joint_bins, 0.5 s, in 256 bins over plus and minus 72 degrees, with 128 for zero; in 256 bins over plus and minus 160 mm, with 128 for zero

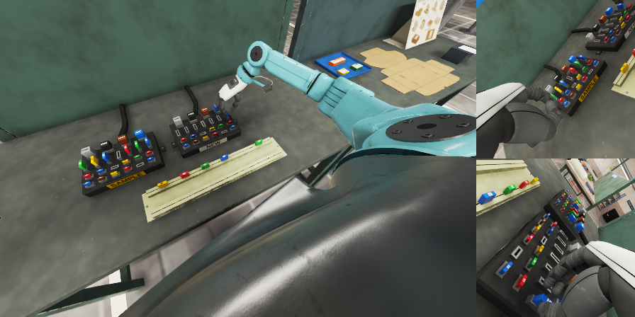R joints 54 52 -42 77 93 -70 -69, 548 -327 92, 19 -3 -98, 27 96 2, 18, tips 15 30 124, 25 62 125, 9 63 125. L joints 78 93 -61 139 85 -63 25, 365 302 238, 0 0 -100, -91 42 0, 0, tips 33 -78 95, 29 -110 121, 6 -40 64. Torso joints 346. Base. Camera 111 -42 528, 43 -33 -84, -61 -80 0

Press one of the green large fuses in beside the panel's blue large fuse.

110 148 131 163 112 150 182 48 128 129 129 128 128 128 127 127 129 128 128 128 128 128 128 128 0 128 128 128 128 128 128 128 128 128 128 128 128 128
